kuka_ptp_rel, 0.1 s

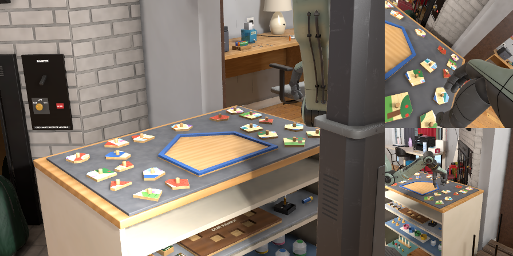R joints 56 19 107 32 -103 -46, 466 -358 151, 0 0 -100, 100 7 0, 57, tips 20 17 149, 30 92 150, 8 94 150, -13 48 80. Torso joints 706. Base. Camera -801 851 615, 82 -48 -31, -52 -85 -5

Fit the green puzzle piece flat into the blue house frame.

PTP_REL {A1 -0.14, A2 -2.24, A3 0.27, A4 0.00, A5 1.66, A6 -1.75}
GRIP(39.7)
SET_thumb({thumb_x 0.0, thumb_y 2.2, thumb_z 0.0})
SET_index({index_x 0.0, index_y -3.4, index_z 0.0})
SET_middle({middle_x 0.0, middle_y -3.5, middle_z 0.0})
